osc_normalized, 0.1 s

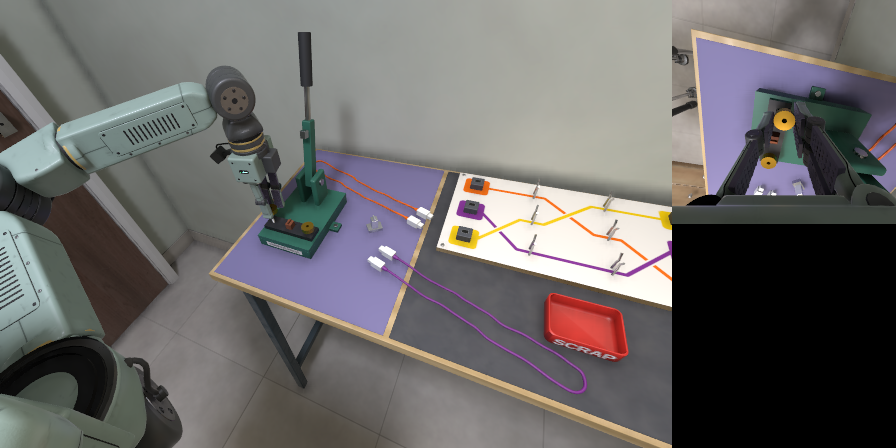R 669 -19 884, 0 0 -100, 100 -6 0, 25. Camera 203 -301 1328, 67 21 -71, 18 -98 -11

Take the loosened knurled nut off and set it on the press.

[0.084, -0.015, -0.017, -0.002, 0.001, 0.083, 1.00]
